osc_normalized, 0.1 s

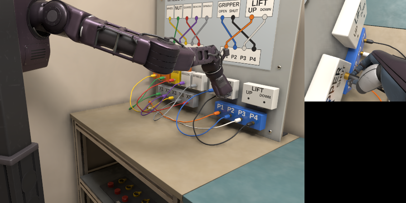R 419 -640 149, 82 2 -58, -44 -63 -64, 2, tips 12 30 104, 13 51 106, 5 38 53, -8 36 47, -18 35 43. Base. Camera -652 -627 408, 93 25 -28, 26 -97 1

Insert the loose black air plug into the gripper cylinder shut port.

[0.000, 0.000, 0.000, 0.000, 0.000, 0.000, 1.00, -0.009, 0.001, 0.003, 0.000, 0.000, 0.000, 0.000, 0.000, 0.000, 0.000, 0.000, 0.000, 0.000, 0.000, 0.000, 0.000, 0.000, 0.000]
